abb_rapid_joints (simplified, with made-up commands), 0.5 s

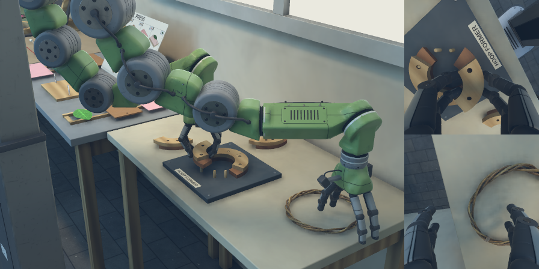R joints 45 28 28 37 37 -113 -87, 470 -581 32, 0 0 -100, 19 98 0, 126, tips 19 -74 147, 18 74 147, -18 74 146, -18 -74 147. L joints -49 13 16 86 115 153 123, 370 -136 68, -1 1 -100, -76 66 1, 35, tips 19 25 146, 18 -26 146, -18 -26 146, -18 25 146. Torso joints 694. Base. Camera -390 -1194 721, 53 73 -42, 81 -59 -2
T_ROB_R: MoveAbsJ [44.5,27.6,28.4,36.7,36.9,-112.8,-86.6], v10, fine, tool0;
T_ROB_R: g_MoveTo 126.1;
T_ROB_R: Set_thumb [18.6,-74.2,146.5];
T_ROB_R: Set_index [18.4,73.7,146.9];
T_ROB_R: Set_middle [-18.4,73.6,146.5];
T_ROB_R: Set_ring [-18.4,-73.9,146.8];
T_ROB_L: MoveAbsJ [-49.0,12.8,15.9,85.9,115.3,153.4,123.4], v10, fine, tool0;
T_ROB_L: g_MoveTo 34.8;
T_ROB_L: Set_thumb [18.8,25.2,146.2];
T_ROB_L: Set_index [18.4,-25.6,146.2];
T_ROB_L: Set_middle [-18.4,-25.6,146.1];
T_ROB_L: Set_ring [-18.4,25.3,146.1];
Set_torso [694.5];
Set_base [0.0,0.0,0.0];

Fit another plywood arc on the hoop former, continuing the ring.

T_ROB_R: Set_thumb [18.8,-74.8,146.6];
T_ROB_R: Set_index [18.4,74.0,146.8];
T_ROB_R: Set_middle [-18.4,73.9,146.4];
T_ROB_R: Set_ring [-18.4,-73.2,146.8];
T_ROB_L: MoveAbsJ [-48.8,13.7,12.3,86.3,119.8,148.1,127.7], v30, fine, tool0;
T_ROB_L: g_MoveTo 19.9;
T_ROB_L: Set_thumb [18.6,8.2,140.2];
T_ROB_L: Set_index [18.4,-0.4,136.8];
T_ROB_L: Set_middle [-18.4,-0.4,136.8];
T_ROB_L: Set_ring [-18.4,0.2,136.8];
Set_base [0.1,0.0,0.0];
